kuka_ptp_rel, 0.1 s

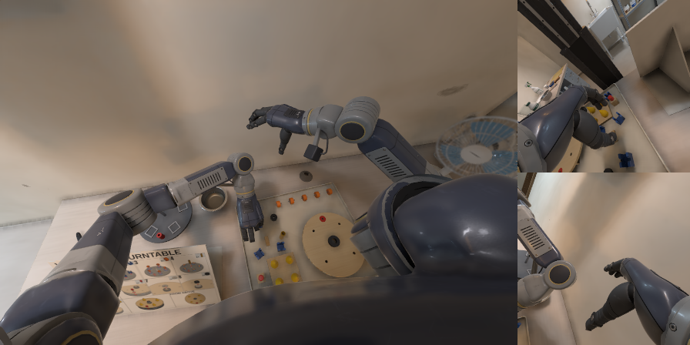R joints 79 63 -75 129 73 -56 3, 432 -150 421, 32 27 -91, 70 58 42, 96, tips 15 -12 123, 21 106 124, 4 106 125, -13 107 122, -28 104 102. L joints 0 56 -85 71 97 -101 -112, 270 -34 174, -14 1 -99, 99 -9 -14, 56, tips 15 -12 124, 24 -82 125, 6 -83 125, -10 -40 66, -22 -39 60. Torso joints 689. Base. Head -17 57. Camera 100 -23 786, 52 -16 -84, -30 -95 0

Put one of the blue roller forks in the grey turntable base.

R: PTP_REL {A1 0.06, A2 -0.12, A3 -0.16, A4 -0.01, A5 -0.11, A6 0.06, A7 -0.09}
L: PTP_REL {A1 -3.03, A2 -0.14, A3 -1.75, A4 -0.92, A5 -1.74, A6 -0.31, A7 -4.20}
L: GRIP(56.3)
